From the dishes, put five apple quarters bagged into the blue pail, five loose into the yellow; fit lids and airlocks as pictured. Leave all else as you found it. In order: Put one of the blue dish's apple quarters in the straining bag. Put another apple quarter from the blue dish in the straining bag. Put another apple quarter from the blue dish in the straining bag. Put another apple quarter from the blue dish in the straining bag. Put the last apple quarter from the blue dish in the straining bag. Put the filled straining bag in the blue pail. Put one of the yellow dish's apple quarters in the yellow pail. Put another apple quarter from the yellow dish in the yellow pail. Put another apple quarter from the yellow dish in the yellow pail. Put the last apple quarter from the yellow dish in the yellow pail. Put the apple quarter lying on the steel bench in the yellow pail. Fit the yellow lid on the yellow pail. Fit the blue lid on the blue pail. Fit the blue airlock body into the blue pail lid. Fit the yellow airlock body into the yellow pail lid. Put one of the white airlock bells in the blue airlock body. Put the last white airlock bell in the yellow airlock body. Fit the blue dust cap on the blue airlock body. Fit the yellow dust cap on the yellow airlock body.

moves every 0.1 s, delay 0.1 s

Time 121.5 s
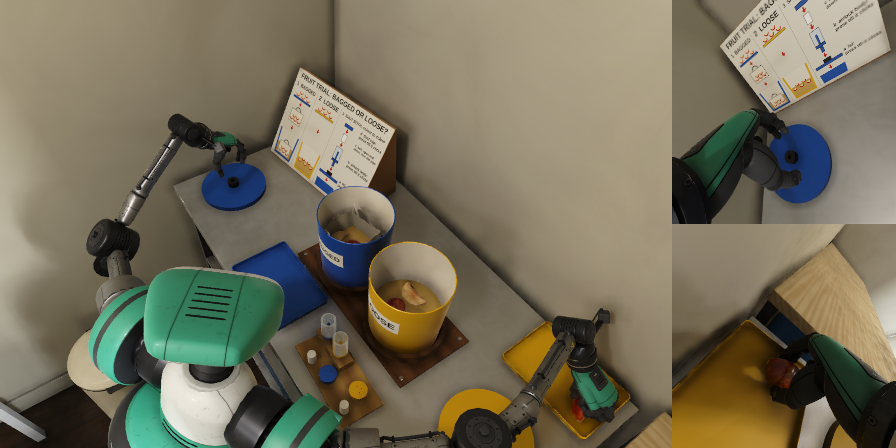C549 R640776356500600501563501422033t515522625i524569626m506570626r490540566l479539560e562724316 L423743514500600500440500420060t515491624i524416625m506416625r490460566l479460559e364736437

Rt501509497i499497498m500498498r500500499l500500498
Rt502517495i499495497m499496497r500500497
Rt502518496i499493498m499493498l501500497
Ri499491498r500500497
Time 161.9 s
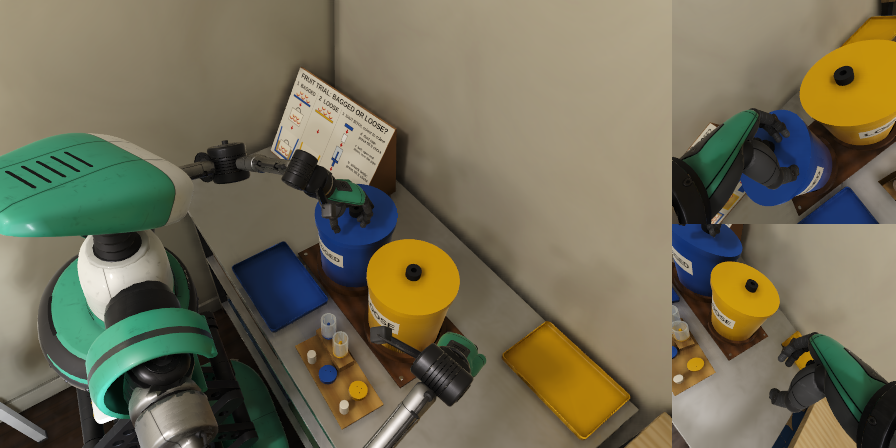C549 R545704341499600498556502583044t515517624i524576625m507576625r490540566l479539559e474684270 L507715431500600500407500464047t515484624i524422625m506422625r490459561l478460555e433708478

L482520443499521501500r500500502
L484533449499516501500
L486542456500510501500r500500502l500500502
L488549464499505500500r500500502
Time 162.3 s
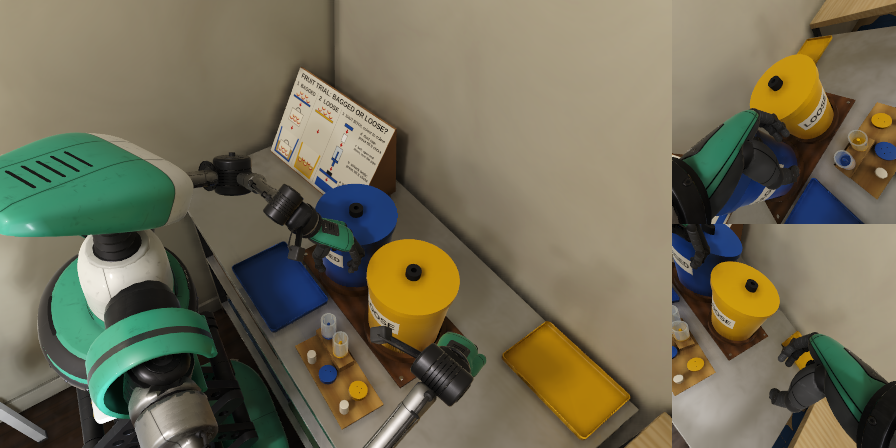C549 R545704341499600498556502583044t515517624i524576625m507576625r490540566l479539559e474684270 L500725408499600500400499491048t515485624i524422625m507422625r490459563l478460557e436713472

L489550470r500500502
L491542477l501500501
L494529484e498510493
L497515491
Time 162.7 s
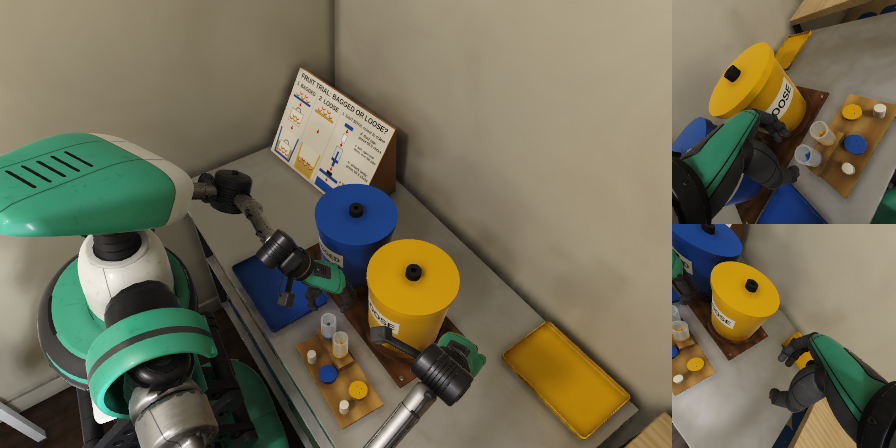C549 R545704341499600498556502583044t515517624i524576625m507576625r490540566l479539559e474684270 L496744396499600500400499493048t515485624i524422625m507422625r490459565l478460559e434722467

Ll500501501
L500500500500500500500
hold
L500502501
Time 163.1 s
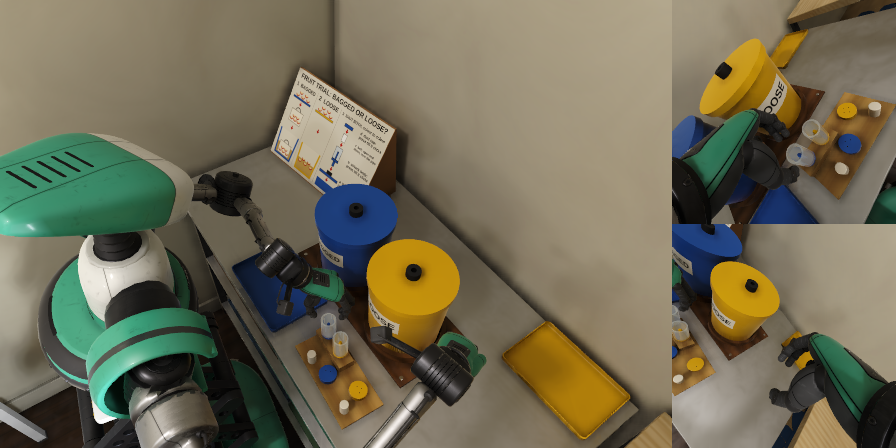C549 R545704341499600498556502583044t515517624i524576625m507576625r490540566l479539559e474684270 L496747395499600500400499493048t515485624i524422625m507422625r490459566l478461560e434723466

L500511501
L500522501
L500526501500500499500
L500525501
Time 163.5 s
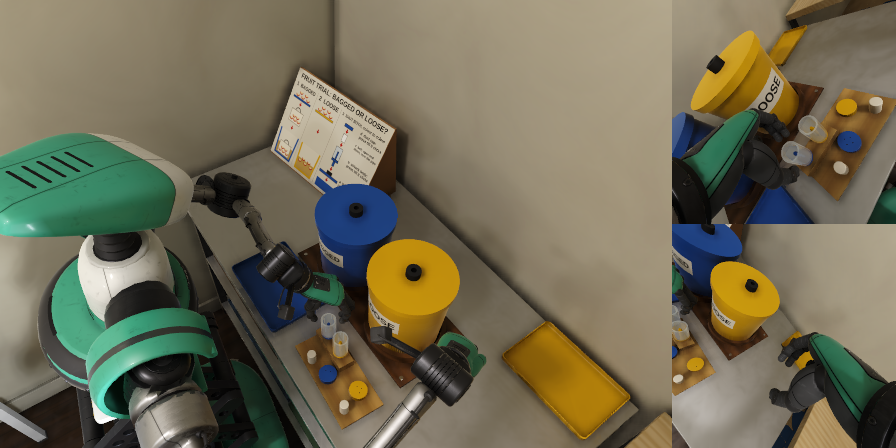C549 R545704341499600498556502583044t515517624i524576625m507576625r490540566l479539559e474684270 L496753395499600500400499493048t515485624i524422625m507422625r490459566l478461560e432725467

L501515501
L500506500
hold
hold
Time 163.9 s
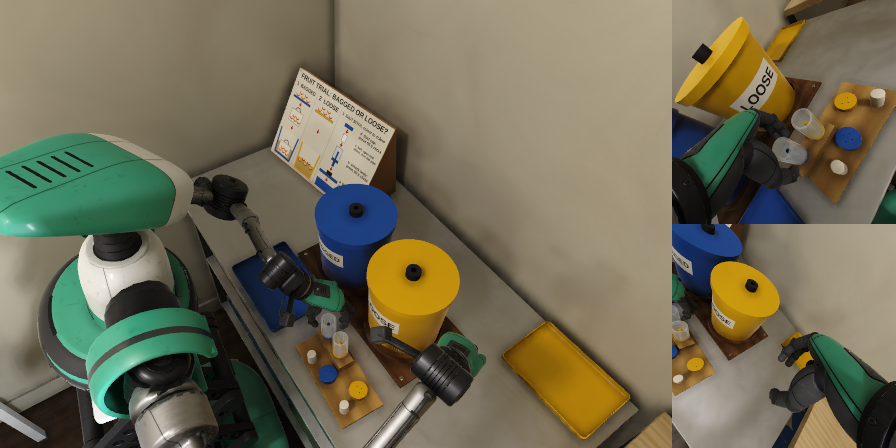C549 R545704341499600498556502583044t515517624i524576625m507576625r490540566l479539559e474684270 L496758395500600500400500493048t515485624i524422625m507422625r490459566l478461560e430727467

Lt500497500i500502500m500502500
Lt500492500i500508500m500508500
Lt500488500i500512500m500512500
Lt500489500i500511500m500512500
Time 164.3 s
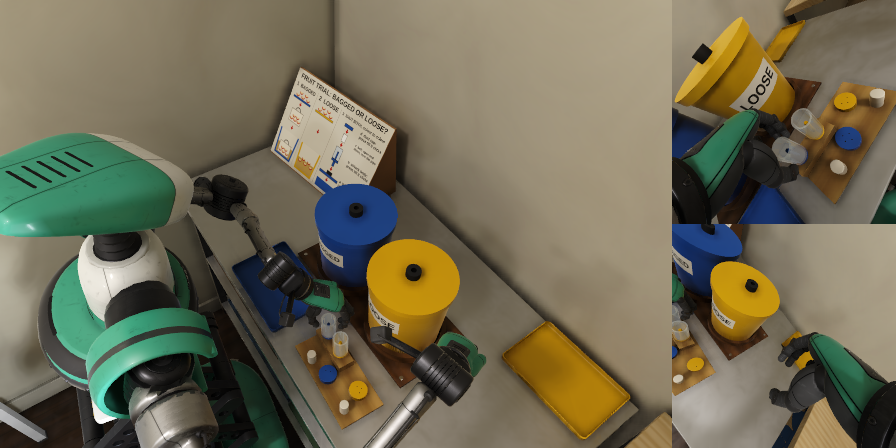C549 R545704341499600498556502583044t515517624i524576625m507576625r490540566l479539559e474684270 L496758395500600500400500493039t515480624i524426625m507426625r490459566l478461560e430728467

Lt500496500i500503500m500501500
Lt501493498i499501499m500501499r500500499l501499499
Lt502484495i499505498m499505497r500500497l501499497
Lt502479493i498509497m499510496
